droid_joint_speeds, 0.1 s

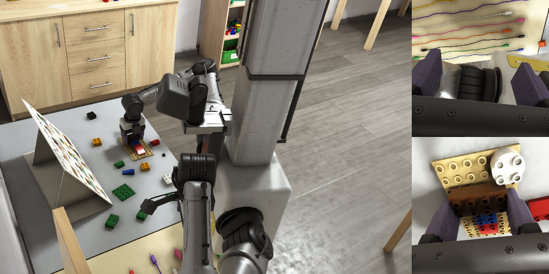R joints 83 103 -104 118 81 -72 85, 289 -545 37, 0 0 -100, -93 -37 0, 62. L joints 128 54 -63 136 149 -108 98, 200 222 427, 1 1 -100, 1 -100 -1, 94. Torso joints 201. Base. Camera 354 781 1182, -22 -74 -64, -98 19 11

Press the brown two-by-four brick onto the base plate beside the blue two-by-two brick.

[-0.02, 0.01, -0.03, 0.00, -0.02, 0.04, 0.00, 0.44, 0.00, 0.00, 0.00, 0.00, 0.00, 0.00, 0.00, 0.00, 0.000, 0.000, 0.000, 0.00]
